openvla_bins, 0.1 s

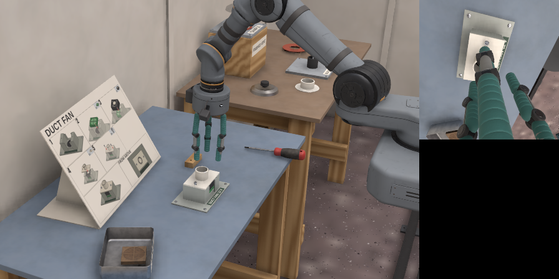R -6 37 1783, -6 88 47, 85 -20 49, 54. Base. Camera 1792, 2 -89 -45

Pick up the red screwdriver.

138 122 133 131 132 143 107 128 128 128
